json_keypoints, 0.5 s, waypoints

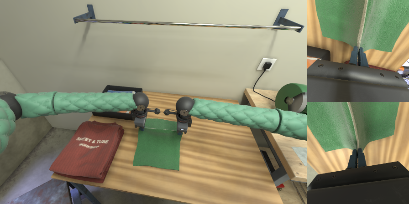R 618 -146 891, 5 -1 -100, 99 -15 5, 4. L 649 63 891, 4 -1 -100, -99 14 -5, 4. Base. Head 0 41. Camera 149 -1 1532, 75 0 -66, 0 -100 0
{"right": {"points": [612.6, -145.0, 1010.7, 606.5, -143.9, 890.3, 630.4, -147.5, 891.5]}, "left": {"points": [643.2, 63.6, 1010.9, 636.5, 64.3, 890.5, 660.7, 60.8, 891.6]}, "base": [0.0, 0.0, 0.000], "head": [0.002, 0.716]}

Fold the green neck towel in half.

{"right": {"points": [628.5, -141.6, 1084.2, 632.5, -142.5, 963.9, 652.1, -145.4, 966.2]}, "left": {"points": [658.8, 66.0, 1084.7, 662.7, 65.2, 964.3, 682.4, 62.3, 966.7]}, "head": [0.005, 0.717]}
